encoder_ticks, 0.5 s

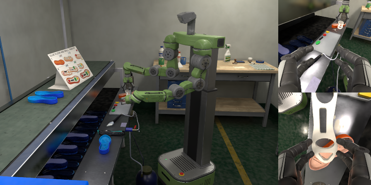R joints 56 -9 85 22 42 -121 5, 331 -575 77, -1 1 -100, 94 -34 -1, 58, tips 19 -37 146, 18 37 146, -18 38 146, -18 -36 146. L joints -5 10 54 33 102 -114 44, 562 -76 182, -9 -90 -44, -100 10 0, 55, tips 19 36 147, 18 -36 147, -18 -36 146, -18 36 147. Torso joints 691. Base. Camera 1270 1549 869, -42 -84 -33, -89 45 -1
2690,1947,3010,2298,2522,667,2107,58,19,-37,146,18,37,146,-18,38,146,-18,-36,146,1987,2163,2659,2428,3208,751,2547,55,19,36,147,18,-36,147,-18,-36,146,-18,36,147,691,0,0,2048

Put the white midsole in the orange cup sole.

2781,2063,2953,2210,2491,719,2406,44,19,-32,146,18,31,146,-18,31,146,-18,-30,146,1987,2163,2664,2424,3209,750,2548,55,19,36,147,18,-35,147,-18,-35,146,-18,36,147,690,0,0,2048
